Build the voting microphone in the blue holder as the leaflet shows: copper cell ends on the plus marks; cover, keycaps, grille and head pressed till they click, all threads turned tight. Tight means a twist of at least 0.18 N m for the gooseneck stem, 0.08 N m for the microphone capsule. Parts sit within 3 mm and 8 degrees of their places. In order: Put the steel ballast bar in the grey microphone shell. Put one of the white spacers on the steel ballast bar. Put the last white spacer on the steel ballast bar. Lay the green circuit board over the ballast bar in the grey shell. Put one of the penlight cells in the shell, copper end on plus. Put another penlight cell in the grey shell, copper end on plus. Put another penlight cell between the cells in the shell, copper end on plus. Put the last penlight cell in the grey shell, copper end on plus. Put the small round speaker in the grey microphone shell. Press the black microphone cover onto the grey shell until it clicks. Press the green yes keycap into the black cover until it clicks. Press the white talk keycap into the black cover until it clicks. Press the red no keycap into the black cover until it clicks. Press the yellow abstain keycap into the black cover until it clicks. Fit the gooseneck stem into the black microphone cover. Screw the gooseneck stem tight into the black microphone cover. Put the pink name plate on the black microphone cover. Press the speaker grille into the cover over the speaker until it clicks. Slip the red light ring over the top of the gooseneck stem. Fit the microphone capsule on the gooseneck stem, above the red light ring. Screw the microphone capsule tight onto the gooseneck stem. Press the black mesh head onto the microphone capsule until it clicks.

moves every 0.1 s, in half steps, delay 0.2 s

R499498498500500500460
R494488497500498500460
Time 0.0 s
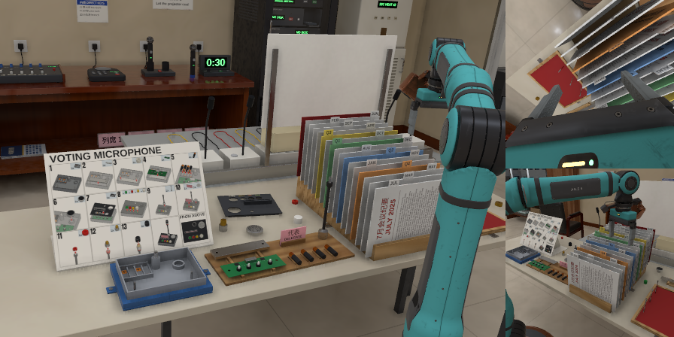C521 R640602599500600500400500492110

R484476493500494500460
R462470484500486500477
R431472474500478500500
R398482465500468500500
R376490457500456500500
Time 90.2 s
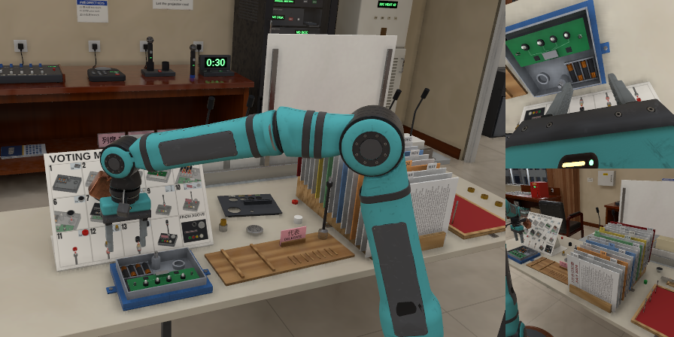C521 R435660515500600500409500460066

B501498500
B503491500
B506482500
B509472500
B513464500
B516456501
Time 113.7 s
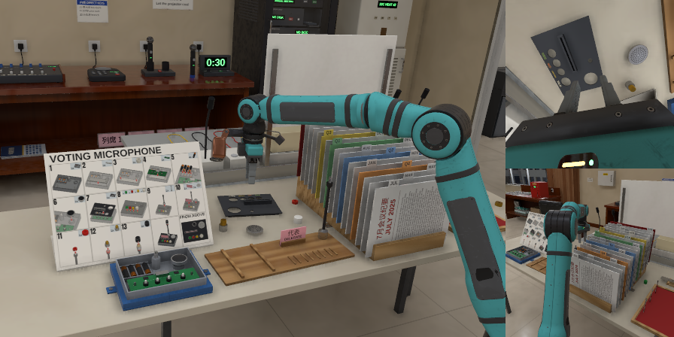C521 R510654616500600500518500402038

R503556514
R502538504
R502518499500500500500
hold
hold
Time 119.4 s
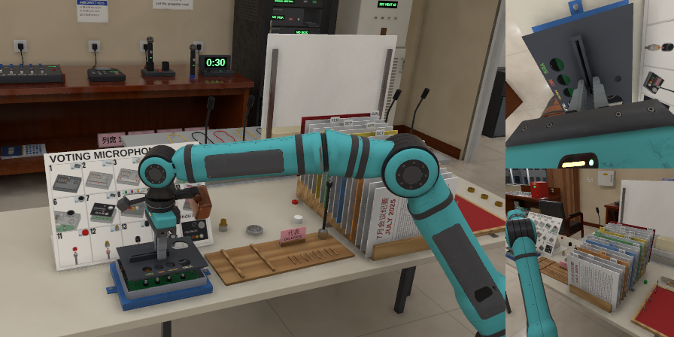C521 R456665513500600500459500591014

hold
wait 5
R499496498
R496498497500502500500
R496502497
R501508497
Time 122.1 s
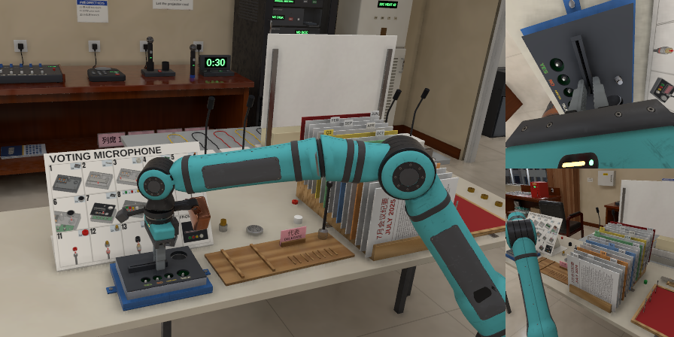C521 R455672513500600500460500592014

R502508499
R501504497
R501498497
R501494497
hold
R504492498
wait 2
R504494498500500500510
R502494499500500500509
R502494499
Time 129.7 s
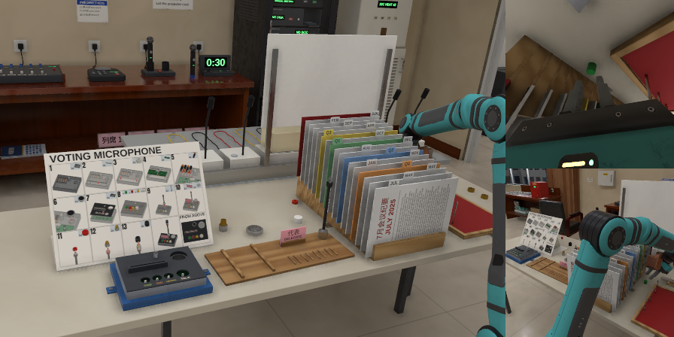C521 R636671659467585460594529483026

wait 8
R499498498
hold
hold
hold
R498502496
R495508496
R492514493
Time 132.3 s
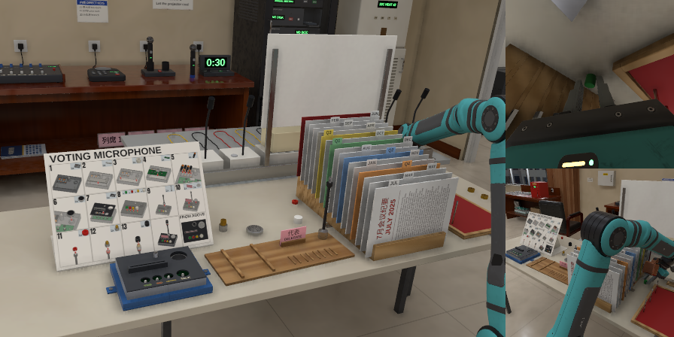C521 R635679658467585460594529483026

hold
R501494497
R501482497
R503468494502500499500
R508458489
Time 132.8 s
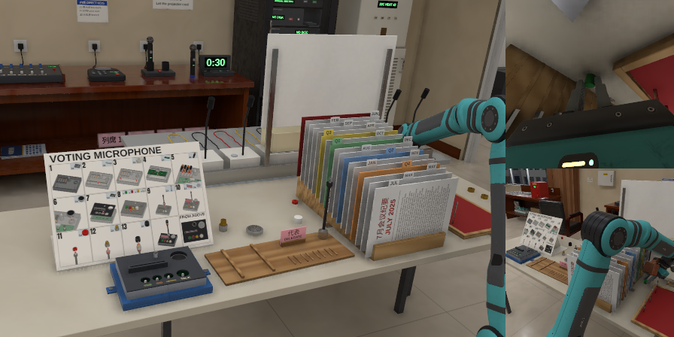C521 R635679658467585460594528483020

R513452482502500499500
R517452477501502497500
R521452472503502496500
R526452468503502496500
R528450464503502496500
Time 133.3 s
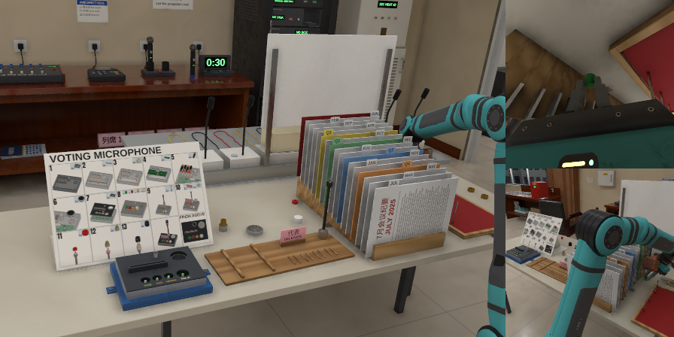C521 R637670655468586461595528483019

R531448460503502496500
R531446458504502495500
R535446456504502495500
R537442455504502495500
R537440455503502494500
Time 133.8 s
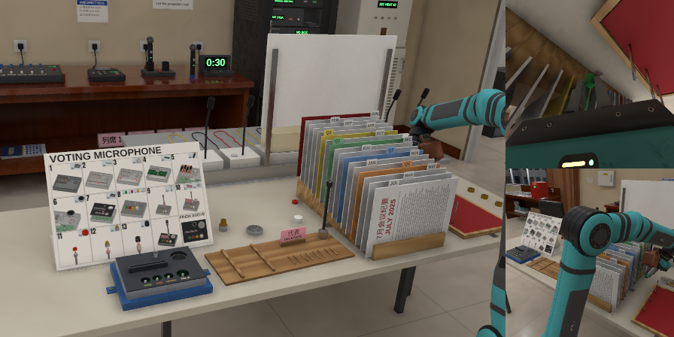C521 R643659647469588464595525482019

R537434455505504493500
R533430457506504494500
R526422465508502493500
R520414478509502495500
R509404488511502494500
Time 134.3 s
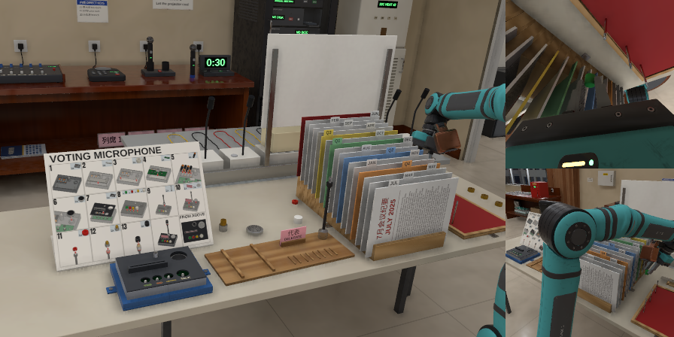C521 R651646637472591468596522480019

R503398496511504494500
R493390499512502493500
R488388502513502495500
R488408502511502496500
R491444500
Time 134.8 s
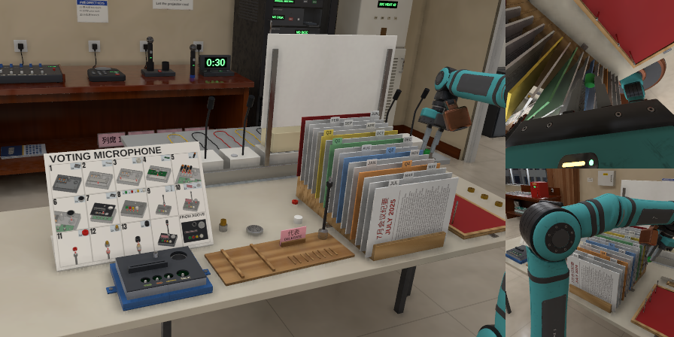C521 R653624635476594476596519480019

hold
hold
hold
hold
R487466493504500500500
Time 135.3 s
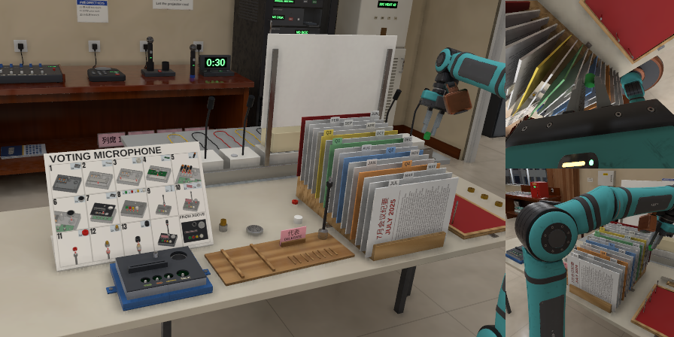C521 R652612635478596481596518480019

R473436488508502498500
R457426471
R445446455505500497500
R436468442
R430480431500498500500
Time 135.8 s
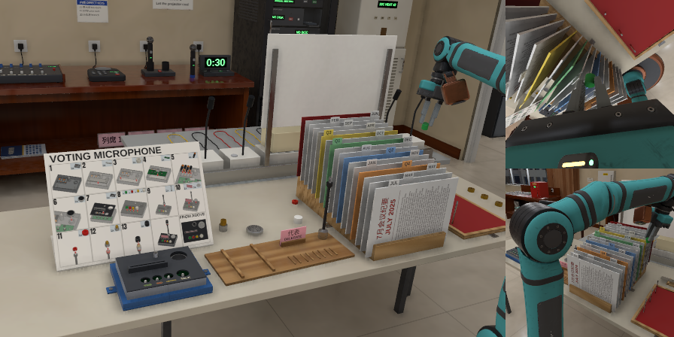C521 R646602632479597484596518480019

R425490422
R421494418496498500500
R418498413
R415500412496498500500
R412504411496498500500
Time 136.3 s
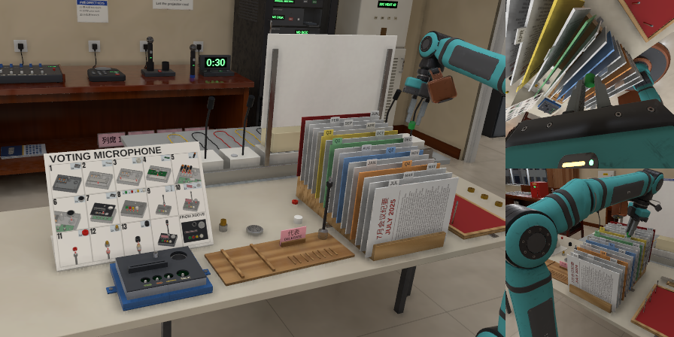C521 R629599616481597484597516480019

R411506412496498500500
R409508413496498500500
R409508413494498501500
R411508417494498501500
R413510420494498501500
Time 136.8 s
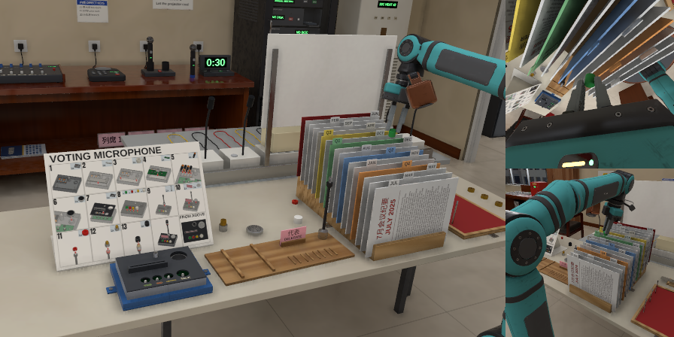C521 R611601598482597481597514481019

R414514426496498500500
R416516430496498500500
R419516435496498500500
R422518440496498500500
R424522444496498500500
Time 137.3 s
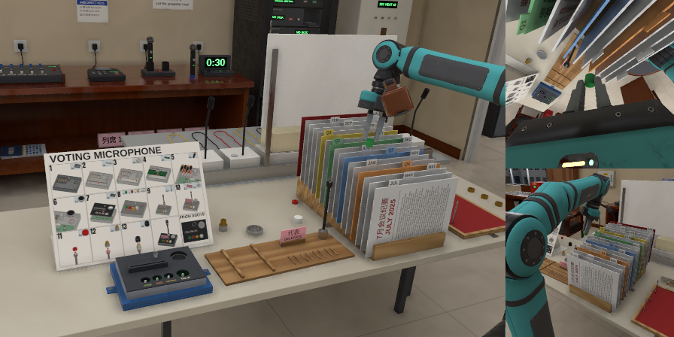C521 R589604579483596478598513482019

R422526445496498500500
R413530441494498501500
R401536436
R389544431494498501500
R383548428495498498500
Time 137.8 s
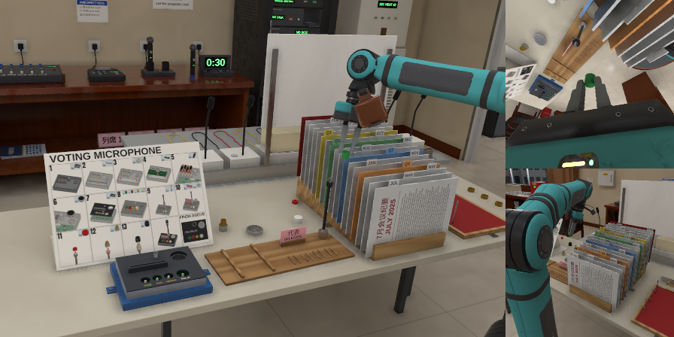C521 R570610566485595474598511483019

R378550428493498499500
R379550430493498499500
R379550430494498501500
R379550430494498501500
R379552430494498501500
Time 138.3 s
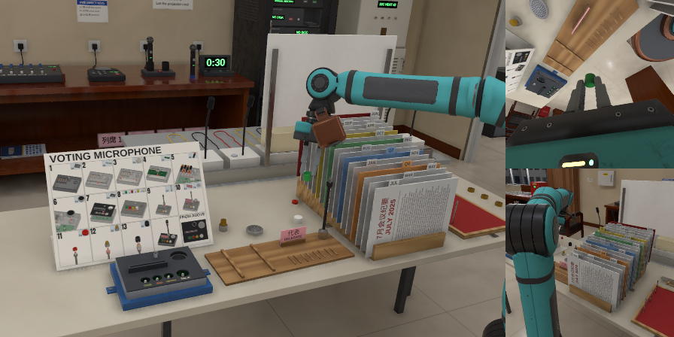C521 R543621551487595470598509484019

R379552430493498499500
R376550429495498498500
R378550428495498498500
R378548428494498501500
R378546428494498501500
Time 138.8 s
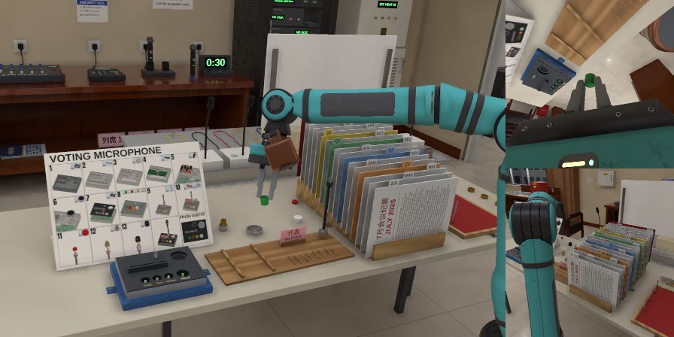C521 R515633535489594466599507486019

R376544429493498499500
R375542430493496499500
R375542430
R375540427494498501500
R375542427495498498500
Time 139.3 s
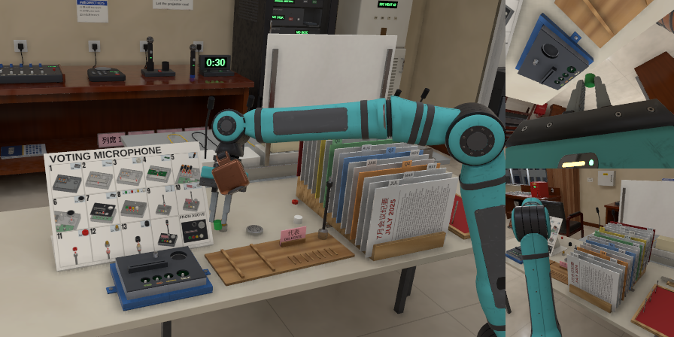C521 R487644519491592462599504487019

R376544429493498499500
R384550434495498498500
R397554441496498500500
R422560454496498500500
R450560471
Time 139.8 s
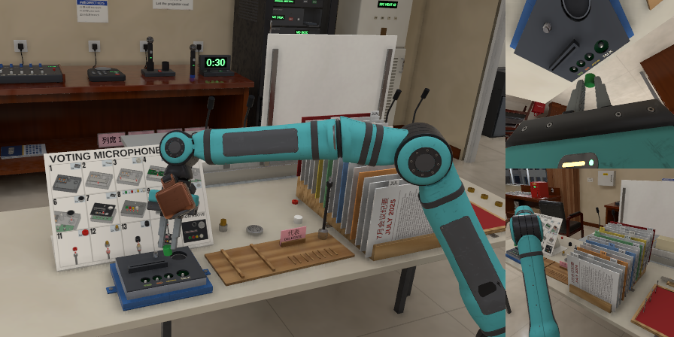C521 R459654503493591459599502489019

R476550486
R492534493
R499518498
R502506499
hold
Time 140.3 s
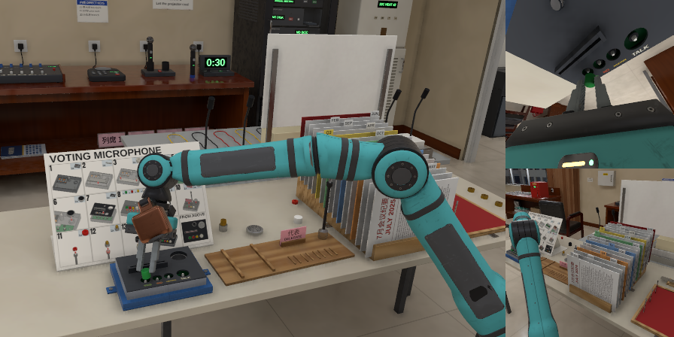C521 R450666498494590457599502490019

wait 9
R502496499
R501496502499500503500
R500498504500500504500
R501504502
R502508499
R502510499
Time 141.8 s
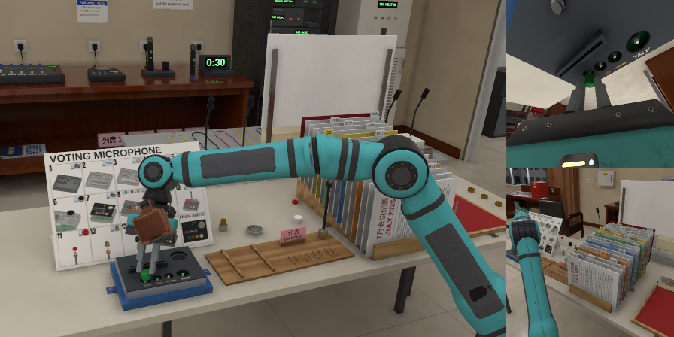C521 R450667499492590457599503490019

R502510499
R502510499
R502514499
R502518499
R502522499
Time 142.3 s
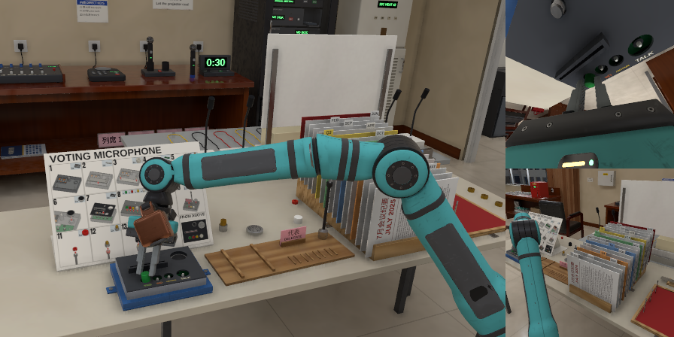C521 R450668499491590457599504490019

hold
R502518499
R503514501
R504510500
R504508500
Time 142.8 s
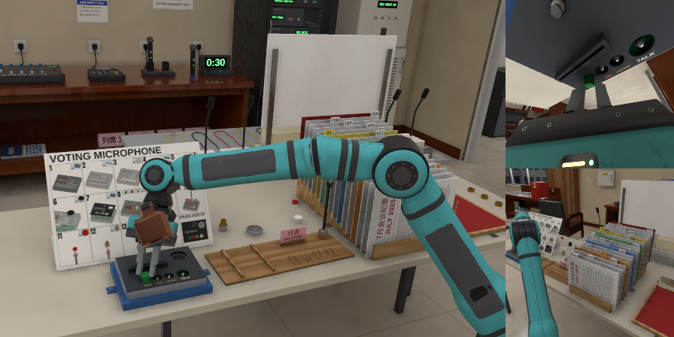C521 R450669498491589456599505490019

R504506500
hold
hold
R504504500
R504502500
R503502501
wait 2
R501502502
hold
R502502499
R503502496
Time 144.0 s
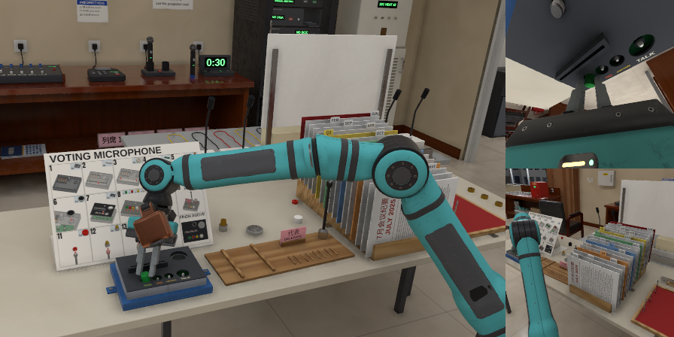C521 R450669499492590456599504490019

hold
R505502497
hold
R507502501
hold
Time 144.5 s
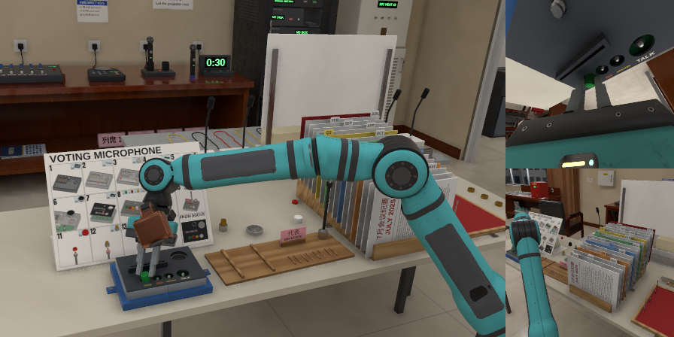C521 R449669499491590457599504490019

R506502503
R502502504
R501502502
R498502501
R496502497
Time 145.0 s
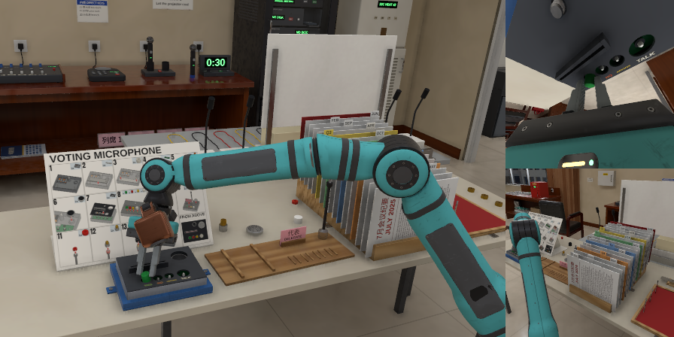C521 R450669499491589456599505489019

R497502495
R502498492
R505496493
R507496496
R508496498
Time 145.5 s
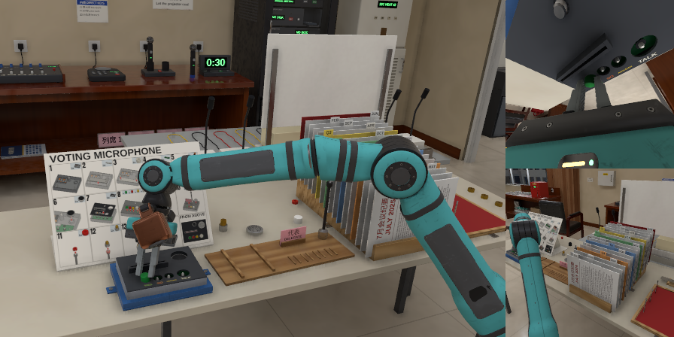C521 R449669499492590457599504490019

R507496501
R506496503
R502496504
R500496500
R499496498
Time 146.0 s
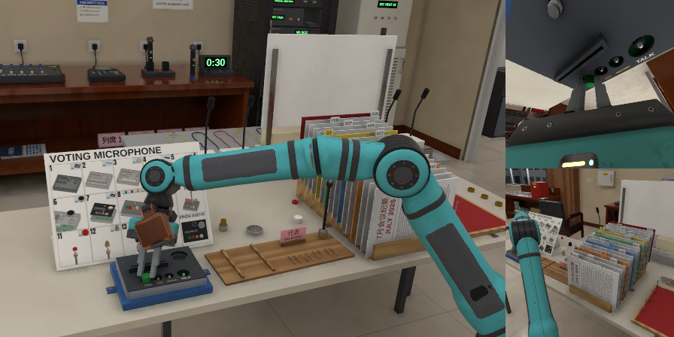C521 R450669498491590457599504490018

hold
hold
hold
R502500499
R504504498
R504508498
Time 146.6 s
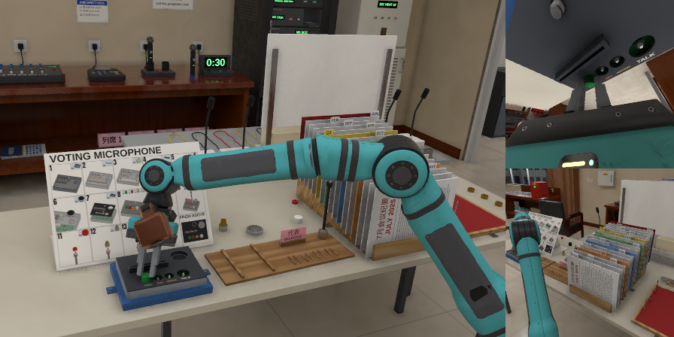C521 R450669499492590457599504490018

R504510498
R502510499
hold
hold
R502504499
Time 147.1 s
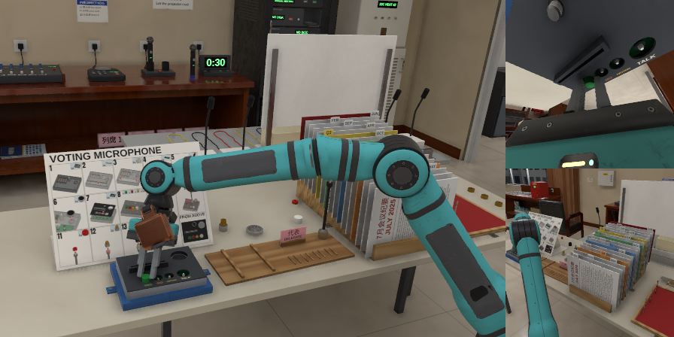C521 R450670499491590456599504490018

R502500499
R502498499
R502496499
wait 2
R503496496500500500510
R503496496500500500506
hold
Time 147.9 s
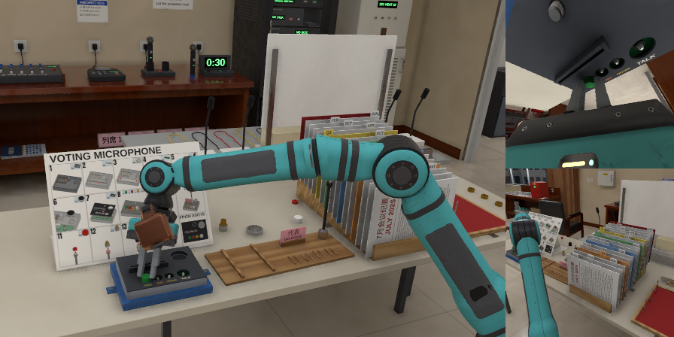C521 R450670499492590457599504490018

R502496499
R502488499
R502474499
R512460509502504499500
R530452529504510500500
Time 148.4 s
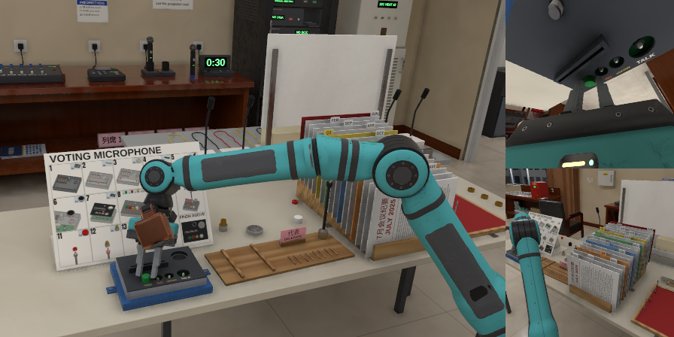C521 R450669499492590457599504490024

R552458558509520500500
R575474582512528498500
R591488598516536496500
R597496606517542493500
R601498609518548492527
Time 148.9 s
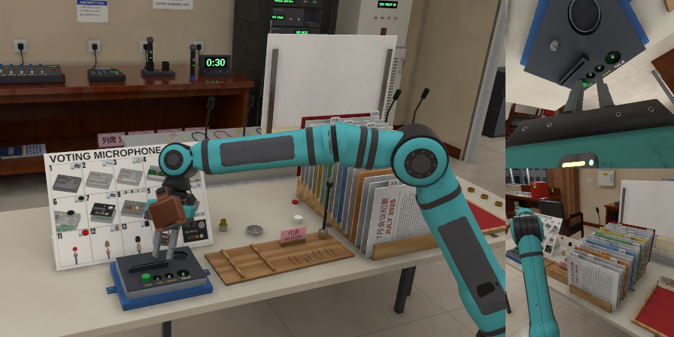C521 R460661510487592463597504477024

R602500611519552489500
R602498611520554487500
R603498612519556485500
R605498611520558482500
R606498610519560480500
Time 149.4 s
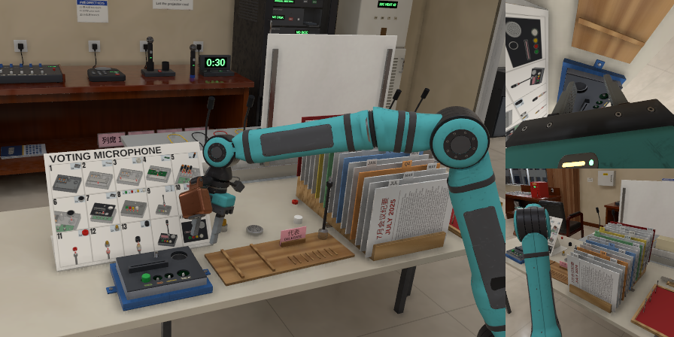C521 R483662535484597482581502441051

R606498610516562480500
R606498610515562478500
R608498609512560475500
R609496607509560475500
R611496606507558476500
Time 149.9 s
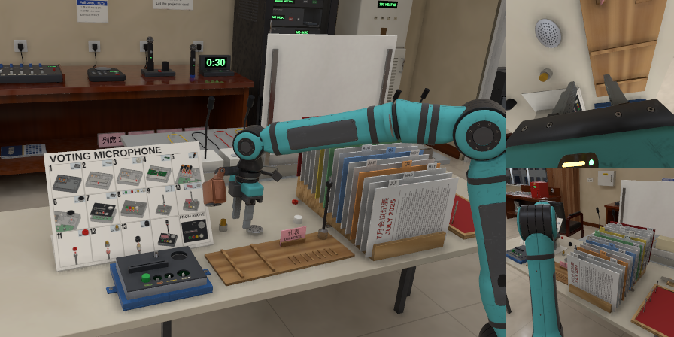C521 R507662561495600499545501411051

R610496604505556477500
R609498602503552476500
R607498603501550477500
R603506601500544479500
R597514593499538482500
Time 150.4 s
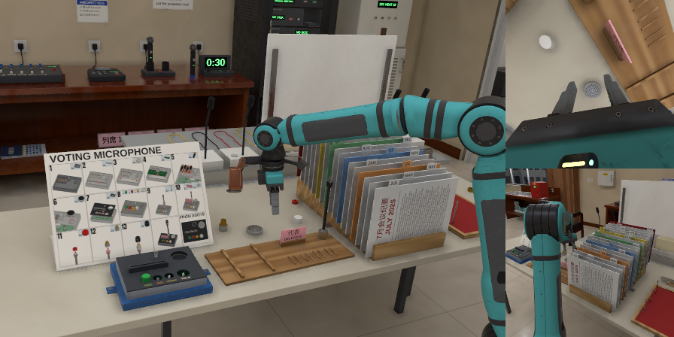C521 R531662585513599500502500400051

R581528576499530485500
R559542554499524489500
R535548531499514494500
R517540514500508496500
R506524503
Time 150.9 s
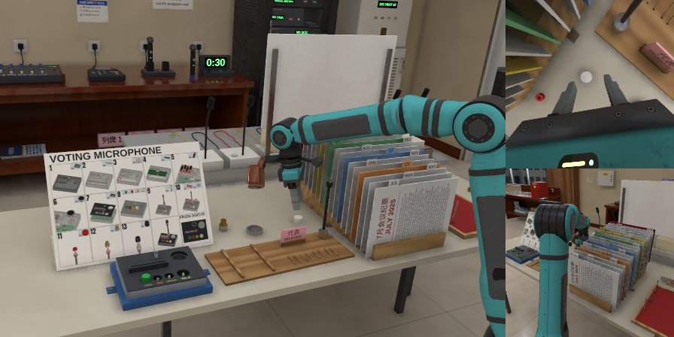C521 R550668603524597494475500403051

R503510501
hold
hold
hold
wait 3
R499516498
